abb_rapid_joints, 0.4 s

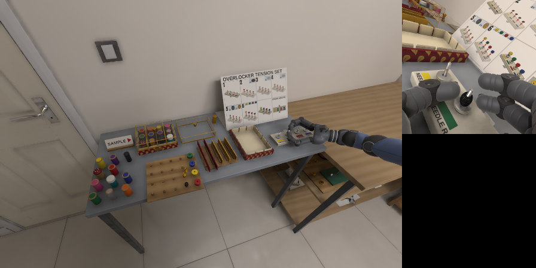R joints 70 71 -98 87 2 47 135, 828 -418 54, 39 89 -22, 88 -30 36, 21, tips 0 -23 159, 15 21 159, -15 21 160. Torso joints 654. Base. Head 4 43. Camera 138 -3 654, 72 6 -69, 7 -100 -1
MoveAbsJ [69.8,71.1,-98.1,87.1,2.0,47.0,135.4], vmax, fine, tool0;
g_MoveTo 20.9;
Set_thumb [0.0,-22.8,158.8];
Set_index [15.2,20.6,159.5];
Set_middle [-15.2,20.7,159.6];
Set_torso [653.9];
Set_base [0.0,0.0,0.0];
Set_head [4.2,43.3];

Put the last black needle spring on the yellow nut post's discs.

MoveAbsJ [70.7,72.1,-98.0,87.6,0.6,47.8,135.2], vmax, fine, tool0;
g_MoveTo 21.1;
Set_thumb [0.0,-23.4,158.8];
Set_index [15.2,21.0,159.6];
Set_middle [-15.2,20.8,159.5];
Set_head [4.1,43.2];
